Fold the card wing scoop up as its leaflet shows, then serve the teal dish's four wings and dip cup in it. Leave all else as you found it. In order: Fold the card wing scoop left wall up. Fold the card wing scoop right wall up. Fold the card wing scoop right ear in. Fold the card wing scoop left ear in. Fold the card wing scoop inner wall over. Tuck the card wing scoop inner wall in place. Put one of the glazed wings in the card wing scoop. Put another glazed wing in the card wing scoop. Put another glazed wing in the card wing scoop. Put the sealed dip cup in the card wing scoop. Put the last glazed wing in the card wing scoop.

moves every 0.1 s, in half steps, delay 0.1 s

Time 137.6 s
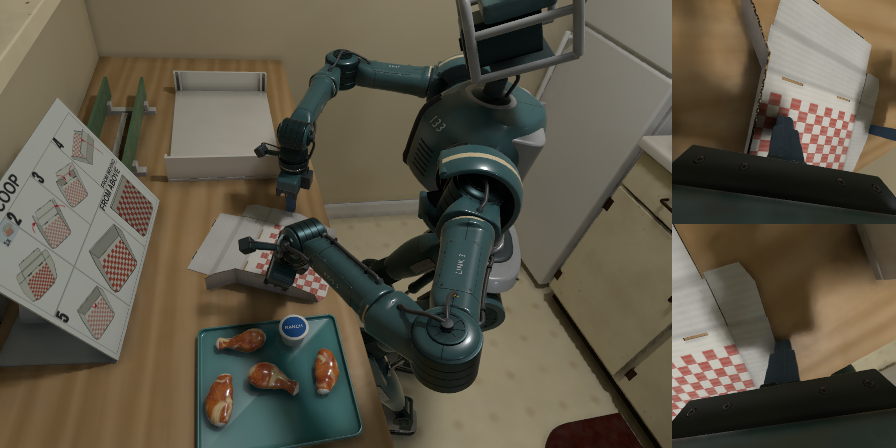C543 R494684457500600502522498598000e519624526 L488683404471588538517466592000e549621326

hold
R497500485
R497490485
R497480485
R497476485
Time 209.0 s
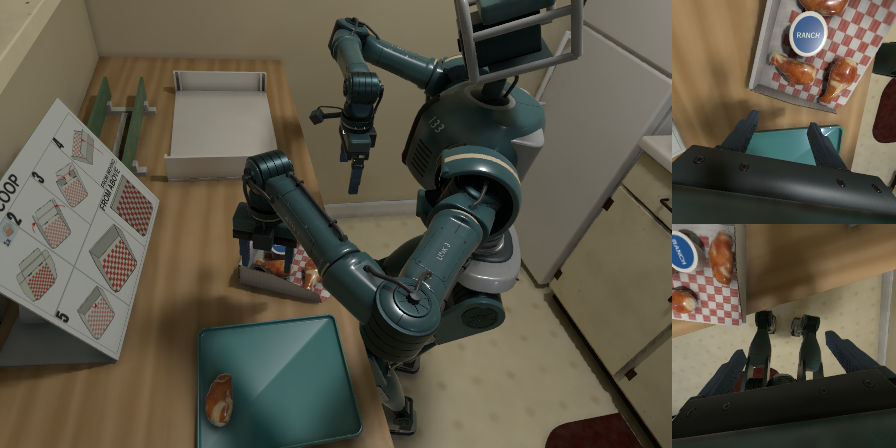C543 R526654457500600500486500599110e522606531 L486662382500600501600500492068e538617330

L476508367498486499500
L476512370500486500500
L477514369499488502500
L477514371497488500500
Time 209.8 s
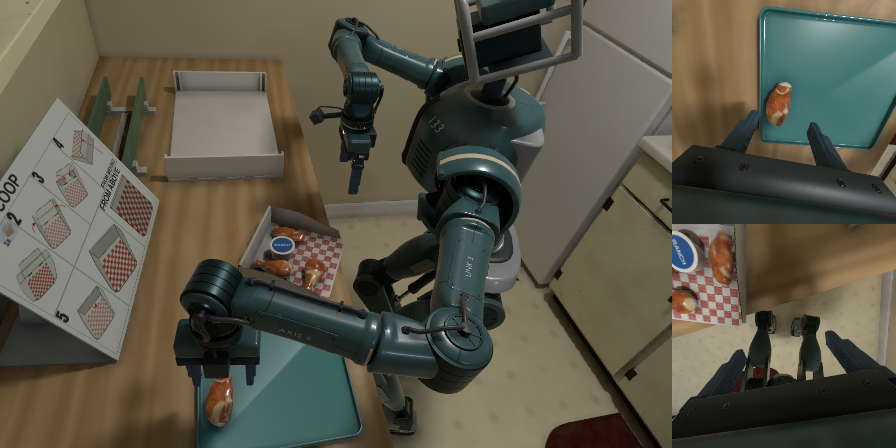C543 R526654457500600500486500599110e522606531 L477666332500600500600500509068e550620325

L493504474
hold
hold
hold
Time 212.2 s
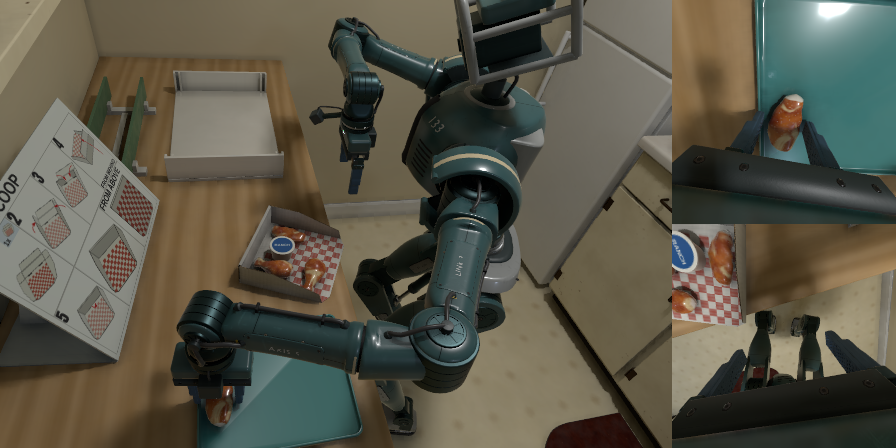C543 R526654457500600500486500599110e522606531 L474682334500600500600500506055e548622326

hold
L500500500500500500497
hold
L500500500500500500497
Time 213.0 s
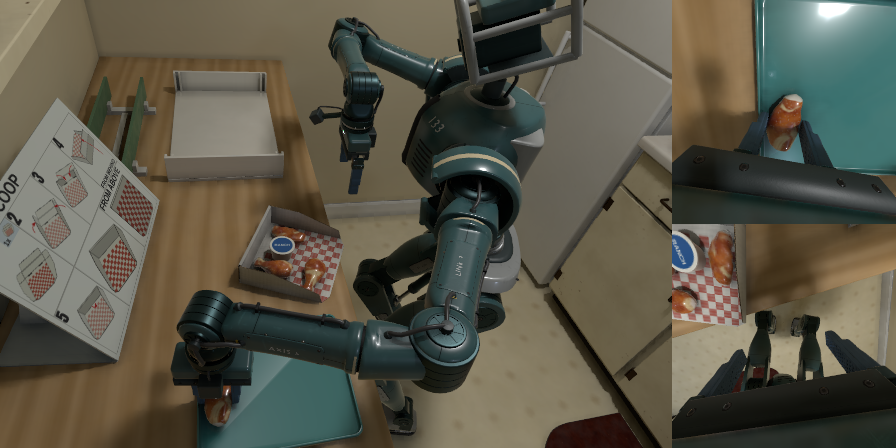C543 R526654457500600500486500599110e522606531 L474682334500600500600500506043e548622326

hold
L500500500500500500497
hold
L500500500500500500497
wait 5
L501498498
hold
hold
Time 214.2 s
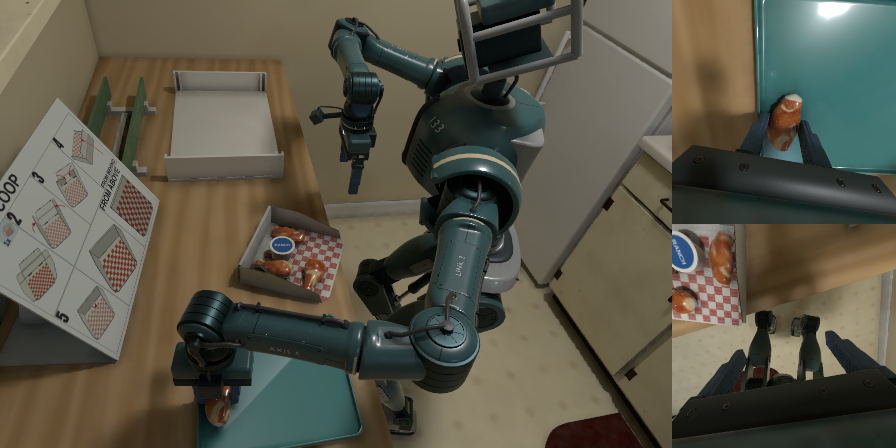C543 R526654457500600500486500599110e522606531 L474682334501600500600499506041e548622326

hold
L500478500
L499454502
L504432508
L509422523500498500500
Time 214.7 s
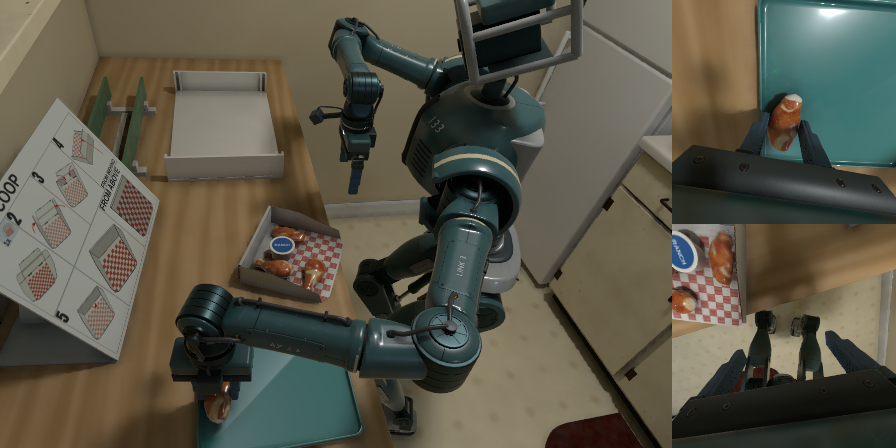C543 R526654457500600500486500599110e522606531 L474677334500600500600500506041e548621326

L526448559500496500500
L541484594
L546500610500498500500
L550502612
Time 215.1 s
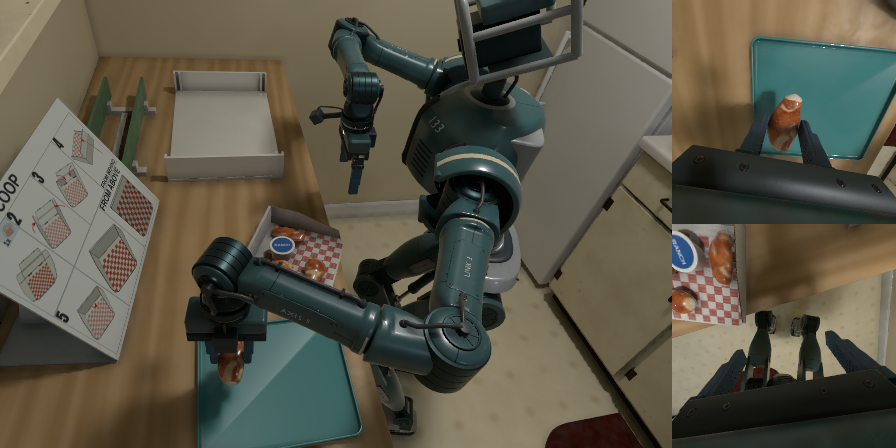C543 R526654457500600500486500599110e522606531 L481666349500600500600500508041e551620325

L550502612501496498500
L548502611
L548502614503498500500
Re500502500 L548502614503498500500e459492515
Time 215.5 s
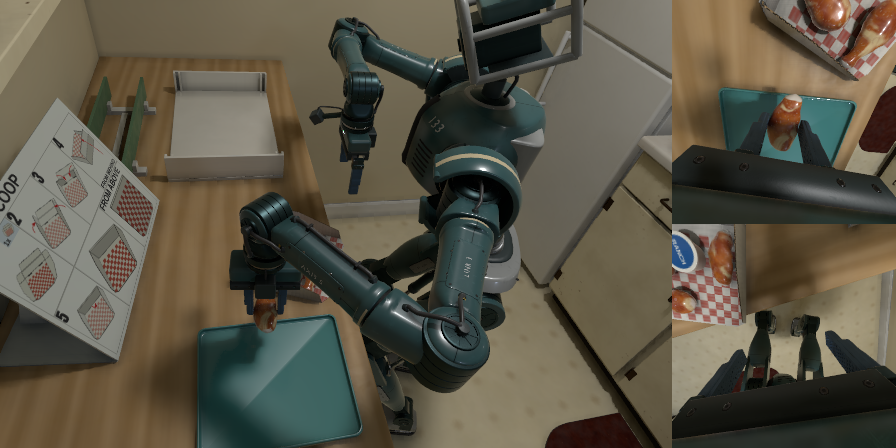C543 R526654457500600500486500599110e522606531 L491666370500600499599500510041e549620326

L550502615501496498500e446488520
L550502612
L550502612501498498500
L550502612503498500500
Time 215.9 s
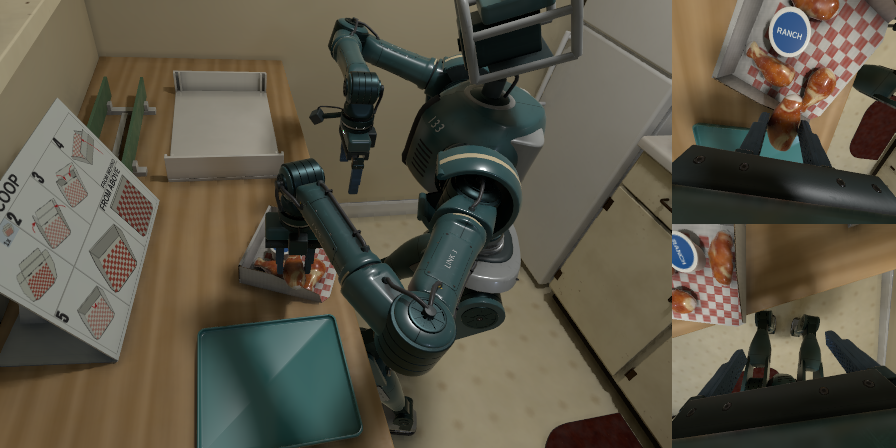C543 R526654457500600500486500599110e522606531 L503666398500600499599500512041e533618333

L548502608502498501500e414484561
L543502601500498500500
L534500581501498498500
L525502557
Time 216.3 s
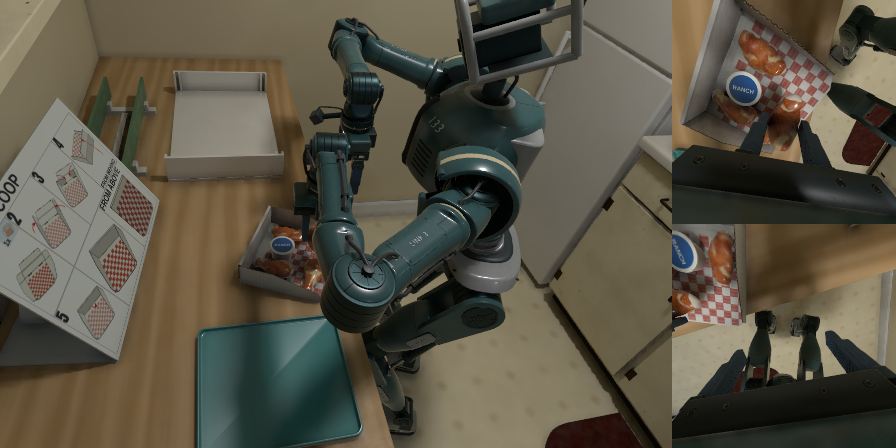C543 R526655457500600500486500599110e522606531 L512666418500600499599501514041e519616344

L516502531
hold
hold
hold
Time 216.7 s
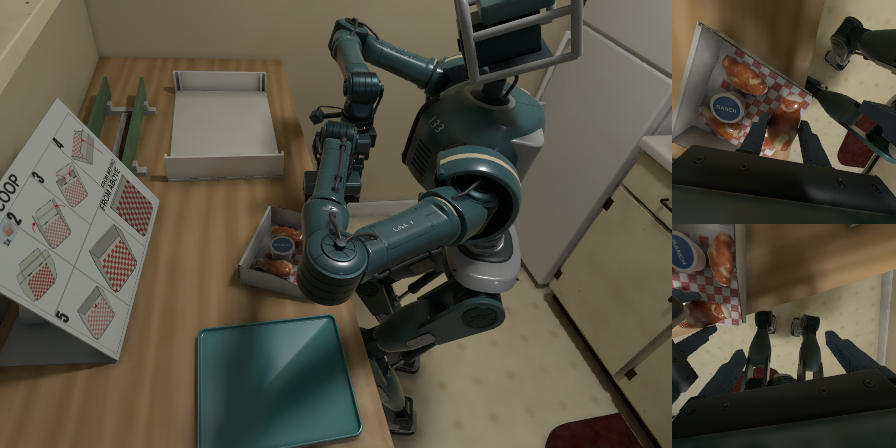C543 R526654457500600500486500599110e522606531 L515666426500600500599500515041e513615351

L500520500
L500542500500498500500
L500556500
L500556500502500501500
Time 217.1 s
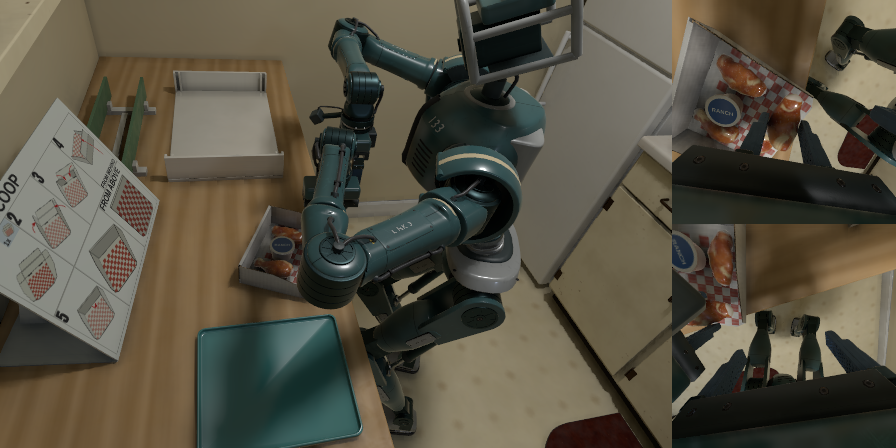C543 R526654457500600500486500599110e522606531 L515671426501600500599499515041e512617351

L502546501
L501534498500500500510
L500518500
L500506500
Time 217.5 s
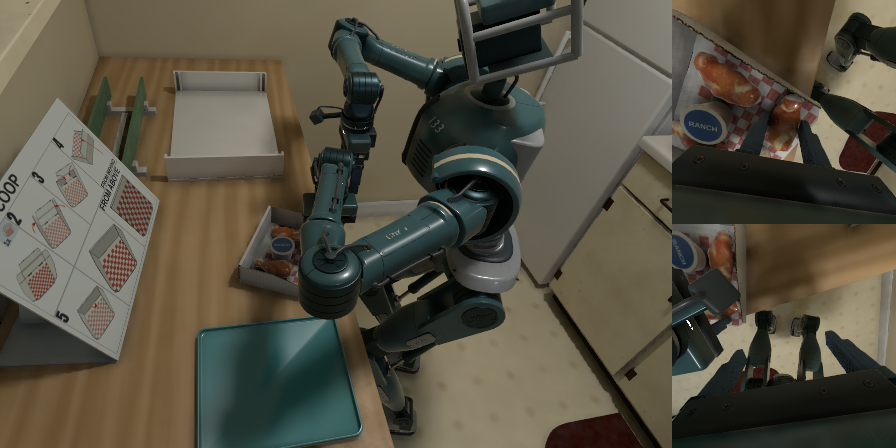C543 R526654457500600500486500599110e522606531 L516681426500600500599500515044e513623351

hold
hold
hold
L500472500
L498440499
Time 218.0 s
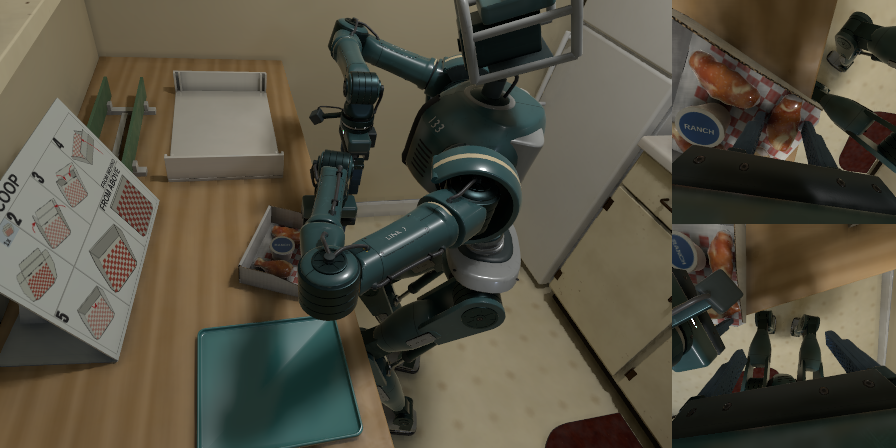C543 R526654457500600500486500599110e522606531 L516682426501600500599499515051e512623351

L500416494e507452495
L500404484500500500540
L500418456500500500540
L501438425500500500540
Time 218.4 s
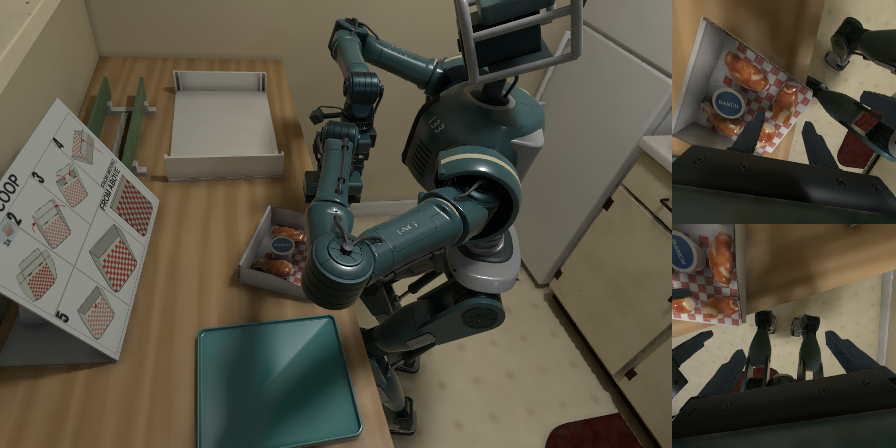C543 R526654457500600500486500599110e522606531 L515663423500600501599500515057e514614349

L501456409498500499540
L504470412498500499539
L503480432
L500486453
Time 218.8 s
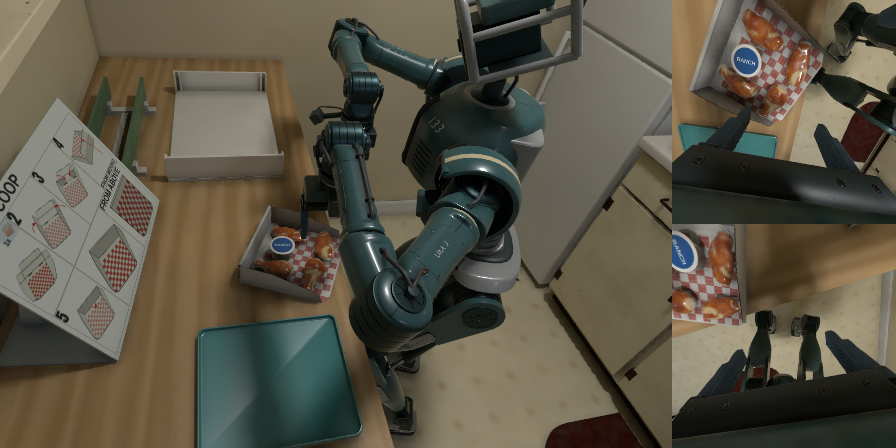C543 R526654457500600500486500599110e522606531 L516653403500600501599500515098e534615332

L499494476
hold
hold
hold
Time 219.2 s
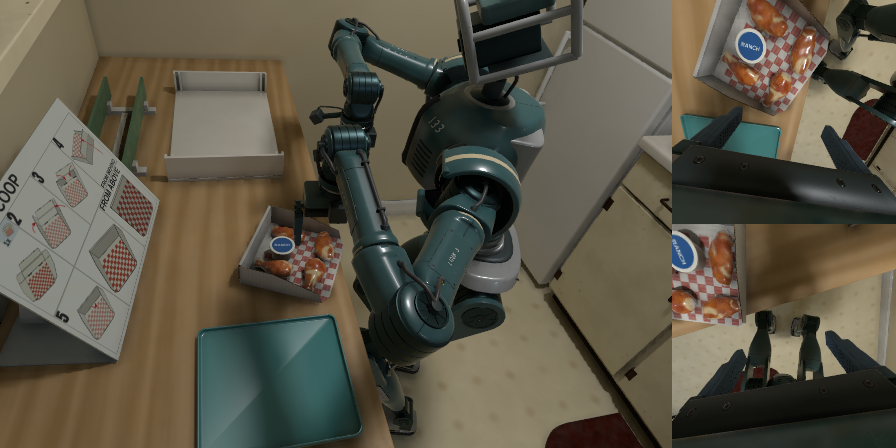C543 R526654457500600500486500599110e522606531 L516653400500600501599500515110e538615331

L500500500
hold
hold
hold
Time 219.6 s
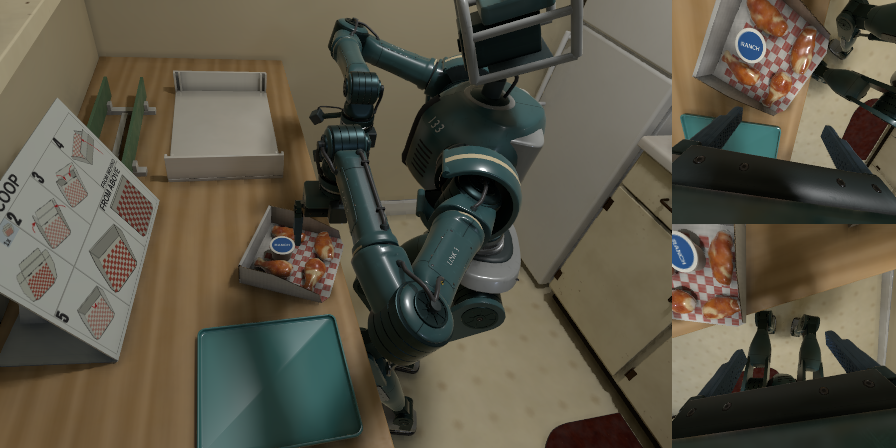C543 R526654457500600500486500599110e522606531 L516653400500600500599500515110e537615331

hold
hold
hold
hold
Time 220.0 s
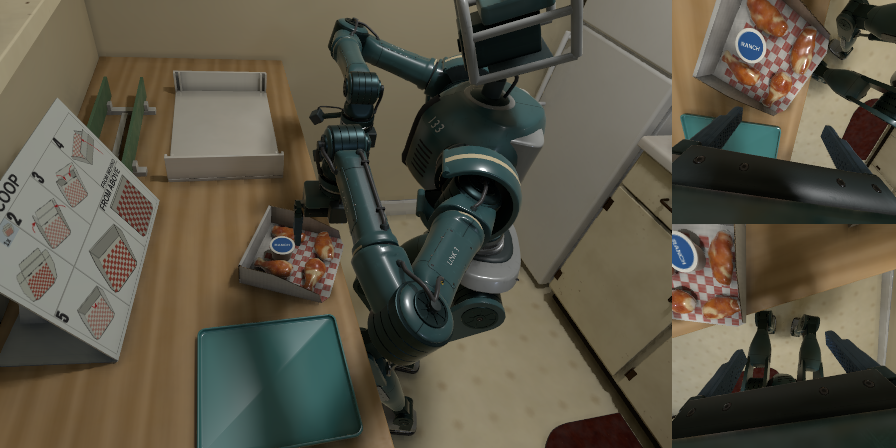C543 R526654457500600500486500599110e522606531 L516653400500600500599500515110e537615331

done
